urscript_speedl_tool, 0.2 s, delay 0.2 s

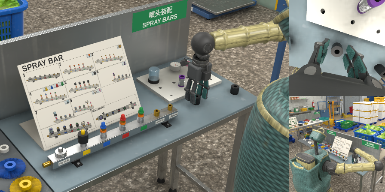R 251 1014 1613, 0 100 1, 78 0 62, 52. Base. Camera 1050, 2 54 84, 100 -4 0

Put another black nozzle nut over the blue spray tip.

speedl(in_tool([0.003, -0.003, 0.007, -0.02, -0.01, 0.00]), a=5)
rq_move(199)
set_base([0.000, 0.000, 0.00])
